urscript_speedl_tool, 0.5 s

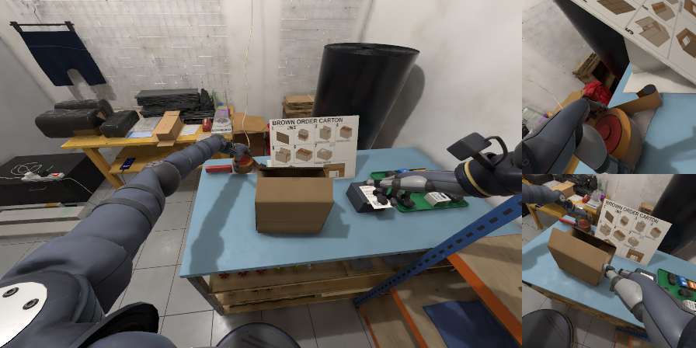R 281 323 219, -30 92 -24, -4 24 97, 0, tips 64 96 80, 23 81 105, 5 85 111, -13 79 106, -31 69 91. L -91 569 703, 8 99 11, -57 14 -81, 96, tips 15 10 123, 21 -107 124, 3 -107 125, -13 -103 122, -28 -100 105. Base. Head 17 43. Camera 1395, 0 68 73, 100 0 0

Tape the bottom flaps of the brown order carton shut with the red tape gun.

speedl(in_tool([0.000, 0.000, 0.000, 0.00, 0.00, 0.00]), a=5) # right
rq_move(255) # right
set_thumb([0.000, 0.000, 0.000]) # right
set_index([0.000, 0.000, 0.000]) # right
set_middle([0.000, 0.000, 0.000]) # right
set_ring([0.000, 0.000, 0.000]) # right
set_little([0.000, 0.000, 0.000]) # right
speedl(in_tool([-0.001, -0.015, -0.092, 0.00, 0.00, 0.00]), a=5) # left
rq_move(25) # left
set_thumb([-0.002, 0.002, 0.000]) # left
set_index([0.000, 0.000, 0.000]) # left
set_middle([0.000, 0.000, 0.000]) # left
set_ring([0.002, -0.002, -0.001]) # left
set_little([0.000, 0.000, 0.000]) # left
set_base([0.000, 0.000, 0.000])
set_head([0.00, 0.00])
